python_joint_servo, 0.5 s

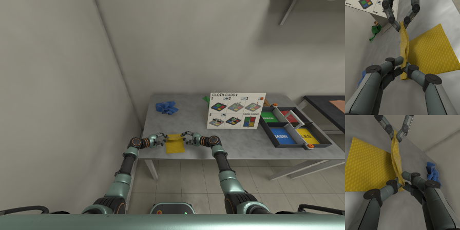R joints 8 1 70 64 -55 -48, 564 -79 879, 48 73 -49, 71 0 70, 0, tips 0 -7 147, 12 6 148, -12 6 148. L joints 6 -2 73 60 -55 -47, 551 49 879, 48 -73 -49, -71 0 -70, 0, tips 0 8 147, 12 -5 148, -12 -5 148. Torso joints 851. Base. Head 0 49. Camera 132 0 1610, 66 0 -75, 0 -100 0
right.servo_j([0.143, 0.025, 1.223, 1.119, -0.968, -0.833])
right.gripper.move(0.000)
right.move_thumb(0.000, -0.007, 0.147)
right.move_index(0.012, 0.006, 0.148)
right.move_middle(-0.012, 0.006, 0.148)
left.servo_j([0.105, -0.041, 1.272, 1.039, -0.960, -0.815])
left.gripper.move(0.000)
left.move_thumb(0.000, 0.008, 0.147)
left.move_index(0.012, -0.005, 0.148)
left.move_middle(-0.012, -0.005, 0.148)
torso.move(0.851)
base.move(0.000, 0.000, 0.000)
head.move(0.000, 0.849)

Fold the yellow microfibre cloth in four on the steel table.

right.servo_j([0.000, 0.034, 1.205, 1.373, -0.856, -1.227])
right.move_thumb(0.000, 0.004, 0.142)
right.move_index(0.012, -0.003, 0.144)
right.move_middle(-0.012, -0.004, 0.144)
left.servo_j([-0.038, -0.052, 1.249, 1.268, -0.835, -1.204])
left.move_thumb(0.000, -0.013, 0.136)
left.move_index(0.012, 0.010, 0.140)
left.move_middle(-0.012, 0.011, 0.140)
